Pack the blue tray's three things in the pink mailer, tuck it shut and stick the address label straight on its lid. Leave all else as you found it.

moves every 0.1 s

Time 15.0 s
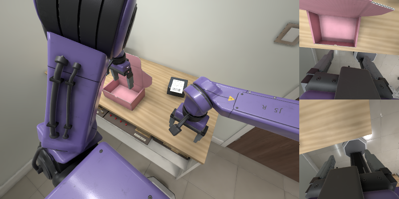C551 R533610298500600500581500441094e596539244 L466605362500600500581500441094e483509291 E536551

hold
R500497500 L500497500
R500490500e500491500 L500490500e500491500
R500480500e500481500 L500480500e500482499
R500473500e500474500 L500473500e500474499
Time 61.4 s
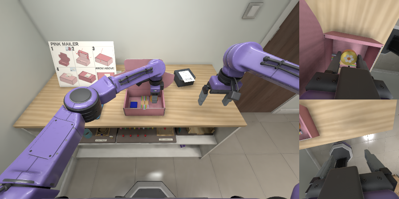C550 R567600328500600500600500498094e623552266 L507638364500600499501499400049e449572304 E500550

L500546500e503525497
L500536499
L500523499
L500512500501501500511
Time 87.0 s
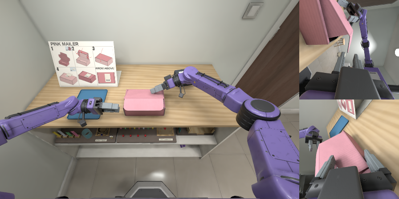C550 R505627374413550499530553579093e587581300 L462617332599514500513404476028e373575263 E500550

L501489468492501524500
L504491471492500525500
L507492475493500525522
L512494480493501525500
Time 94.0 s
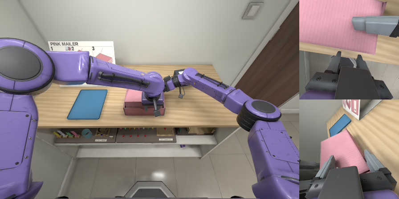C550 R504628373413550499524542588093e587582299 L502627338500599517600500500050e440532293 E500550

R500511499509495490500 L465468476e463473478
R499515498513492486500 L451464485e451476476
R497516498513491485500 L442463492e445481473
R497513499510493488500 L440465498e445487473
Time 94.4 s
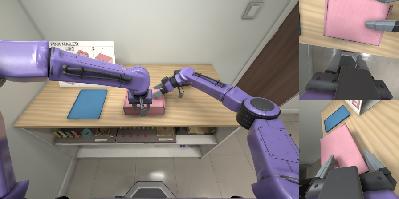C550 R504633373421561500521528594093e586580301 L488616333501598518600499500050e426524286 E500550

L442468505e449493475
L448476516501500501500e458500482
L453485530503500501480e469506491
L460496546505500501500e480513502
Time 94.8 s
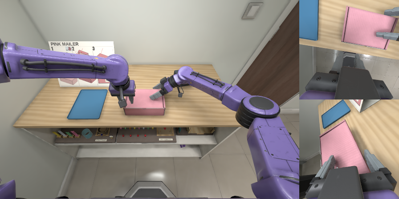C550 R504633373424564500520524595093e585579302 L472608339501598520600500500030e412523280 E500550

L466503558506500501500e490518512
L469508566507500501500e496522518
L473510565508500500500
L480508549506500500500
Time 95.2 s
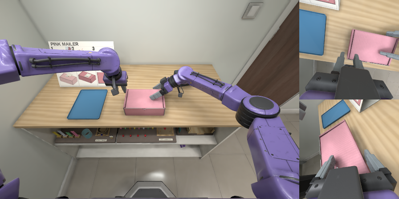C550 R504634373424564500520524595093e585579301 L462611358500596526600500500030e409529284 E500550

hold
hold
hold
hold
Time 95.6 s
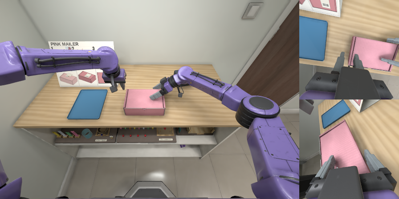C550 R504634373424564500520524595093e585579301 L460611363500596528600500500030e409531286 E500550

hold
hold
R503485500
R507468500
R510451501
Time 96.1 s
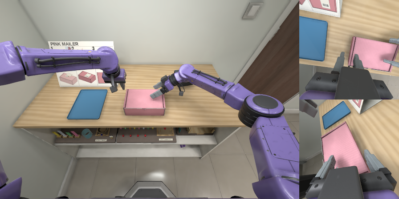C550 R505629373424565500520524595093e586577301 L460612363500596528600500500030e410531285 E500550

R513448500500501501460
R517460502496505504460
R523476506492510508460
R527490508489513511481
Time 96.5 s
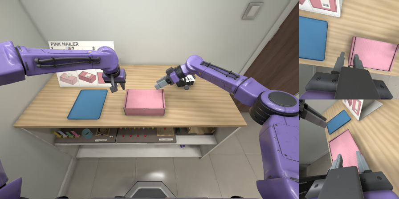C550 R511616374421561502525529592035e591571299 L460611363500596528600500500030e410531286 E500550

R530496510487515513500
R530497510487516513500e520513489
R530497510487516513500e519514489
R530497510487516513500
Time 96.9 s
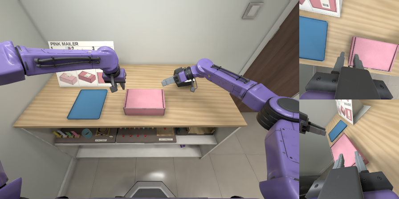C550 R520615377414550509535546582035e598574296 L460611363500596528600500500030e410531286 E500550

R531497511487516513500
R531498511487516513500
R531498511487516513500
R531499510487516513500
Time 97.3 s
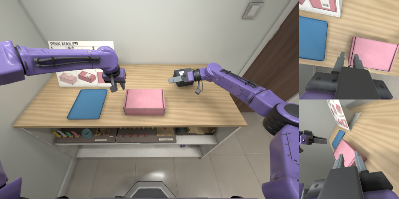C550 R530614380410540518541562567035e603577292 L460611363500596528600500500030e409531286 E500550

R532498511487516513500
R532498511487516513500
R532498511487516513500
R532497511487516512500
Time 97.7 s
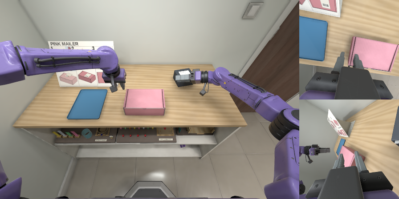C550 R540614384409530529541576550035e607579288 L460611363500596528600500500030e409531286 E500550

R531498511487516512500
R532498511487516512500
R532499511487516513500
R533499511488516513500
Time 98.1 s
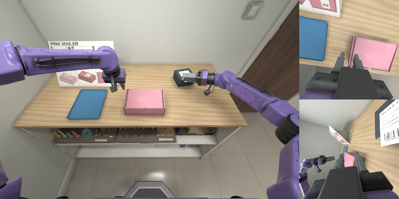C550 R550613388412523541537588531035e611580285 L460611363500596528600500500030e410531286 E500550

R533499511487516513500
R533499511487516513500
R533498511487516513500
R533499511487516512500
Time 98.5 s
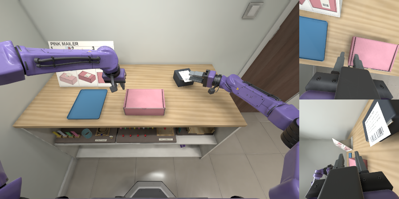C550 R561613391417518553528595512035e614581282 L460611363500596528600500500030e410531286 E500550

R533499511487516512500
R534500511487516512500
R534500511488516513500
R534500511488516513500
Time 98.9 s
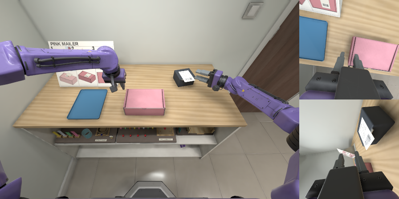C550 R571613395425515564515599494035e617581279 L460611363500596528600500500030e410531286 E500550

R533500510488516512500
R524500508491512509500
hold
hold
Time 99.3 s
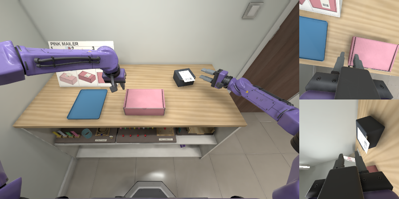C550 R579613397432515572504599483035e618581277 L460611363500596528600500500030e409531286 E500550

hold
hold
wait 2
R500515498e498510500
R500530497500499500500e494518503
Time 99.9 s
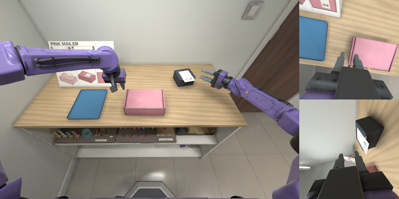C550 R579615397432515572504598483035e618581277 L460611363500596528600500500030e410531286 E500550

R500541496
R500541497
R500534498
R499527500
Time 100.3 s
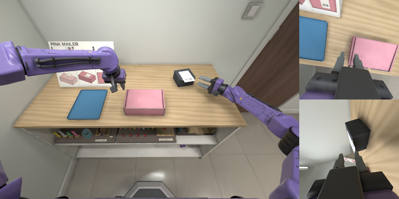C550 R579628396432515571504598483035e615588278 L460612363500596528600500500030e409531286 E500550

R493518507
R486512514
R479508521
R478506523
